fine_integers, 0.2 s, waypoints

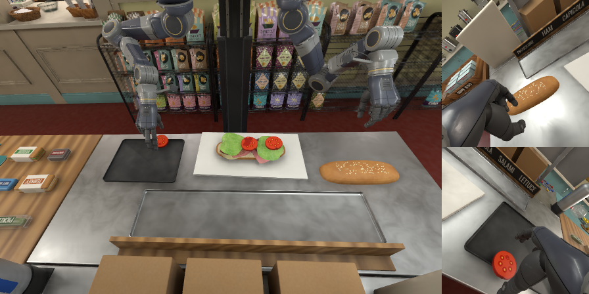R 370 -308 47, -1 -1 -100, 100 -1 -1, 96, tips 15 -12 123, 23 105 124, 6 106 125, -10 40 66, -22 40 59. L 402 425 156, 0 0 -100, -100 -9 0, 18, tips 15 -24 124, 15 -69 125, 6 -43 74, -10 -40 66, -21 -39 60. Base. Camera 941 6 617, -67 -7 -74, -5 100 -5
37004,-30803,4679,-22311,-22102,146,9600,1511,-1237,12295,2319,10542,12436,647,10633,12480,-969,4002,6572,-2152,3954,5897,40243,42494,15606,23126,-21199,38,1752,1480,-2382,12404,1515,-6940,12507,621,-4329,7401,-981,-4049,6567,-2142,-3877,5951,0,0,0

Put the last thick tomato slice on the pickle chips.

36944,-30774,4634,-21524,-22865,156,9335,1511,-537,12395,2420,9542,12535,647,9733,12480,-971,4011,6563,-2122,3957,5856,40259,42503,15603,23122,-21194,47,1696,1485,-2392,12405,1474,-6971,12500,611,-4345,7430,-984,-4042,6544,-2094,-3894,5971,-1,-9,2
